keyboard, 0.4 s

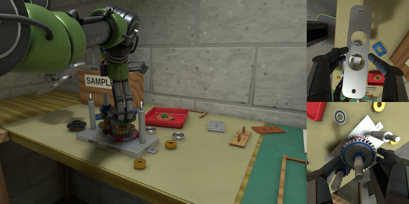R -96 181 588, 3 100 0, 34 -1 -94, 85, tips 0 -50 145, 12 53 147, -12 51 147. L -313 96 732, 2 100 -4, 39 3 92, 47, tips 0 32 145, 12 -30 146, -12 -35 146. Base. Camera 286, 0 26 97, 100 2 0

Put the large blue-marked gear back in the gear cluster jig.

R> r5 x1 thumb 0 10 1 index 0 -9 0 middle 0 -9 0 L> x15
